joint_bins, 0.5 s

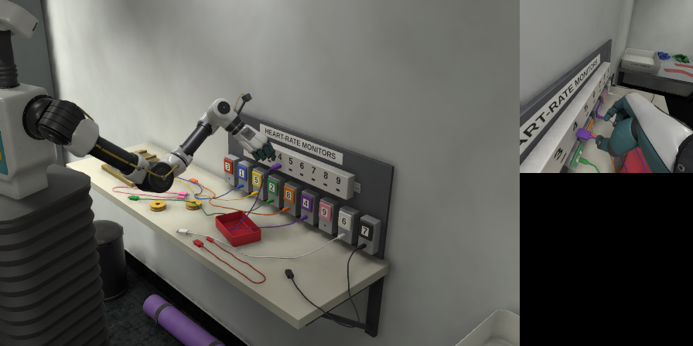R joints 40 19 78 -26 -93 101, 574 -503 1114, 52 -16 -84, -29 -96 0, 17, tips 15 24 124, 15 70 125, 6 43 74, -10 40 66, -21 39 60. Torso joints 445. Base. Camera -950 -1375 1829, 79 47 -41, 51 -86 1

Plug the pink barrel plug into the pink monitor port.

117 126 147 120 107 125 24 128 133 128 129 124 128 128 128 127 128 128 128 128 128 127 128 128 128 128
